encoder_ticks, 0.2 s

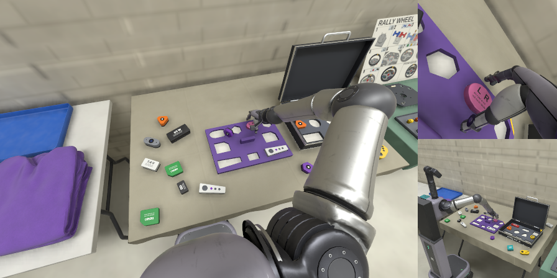R joints 116 47 10 86 8 4 -57, 542 -351 31, 1 -2 -100, 100 3 1, 78, tips 13 -7 104, 20 82 106, 5 86 105, -8 34 55. Torso joints 744. Base. Head -14 57. Camera 119 -20 663, 52 -13 -84, -25 -97 0
3363,2580,2157,3027,2136,2095,1397,78,13,-7,104,20,82,106,5,86,105,-8,34,55,744,0,0,2048,1885,2699

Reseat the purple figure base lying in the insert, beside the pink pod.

3482,2496,2057,3115,2257,2130,1419,78,13,-7,104,20,85,105,5,86,105,-8,34,54,744,0,0,2048,1885,2699
